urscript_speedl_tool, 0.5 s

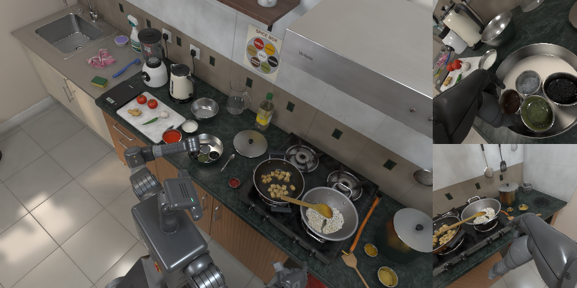R 326 1144 317, 0 71 70, 100 0 1, 72, tips 15 -12 123, 15 105 124, 6 44 75, -10 40 66, -22 39 60. L -45 1448 1028, 0 100 0, 8 0 -100, 41, tips 15 -8 124, 15 -85 125, 6 -43 72, -10 -40 63, -22 -40 56. Base. Camera 1499, 4 80 60, 100 -5 0

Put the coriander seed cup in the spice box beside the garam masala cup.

speedl(in_tool([0.000, 0.000, 0.000, 0.00, 0.00, 0.00]), a=5) # right
rq_move(63) # right
set_thumb([0.000, 0.000, 0.000]) # right
set_index([0.000, 0.000, 0.000]) # right
set_middle([0.000, 0.000, 0.000]) # right
set_ring([0.000, 0.000, 0.000]) # right
set_little([0.000, 0.000, 0.000]) # right
speedl(in_tool([0.127, 0.041, -0.067, -0.01, 0.21, 0.31]), a=5) # left
rq_move(146) # left
set_thumb([0.000, 0.000, 0.000]) # left
set_index([0.000, 0.000, 0.000]) # left
set_middle([0.000, -0.002, 0.004]) # left
set_ring([0.000, 0.000, 0.005]) # left
set_little([0.001, 0.002, 0.003]) # left
set_base([0.000, 0.000, 0.000])
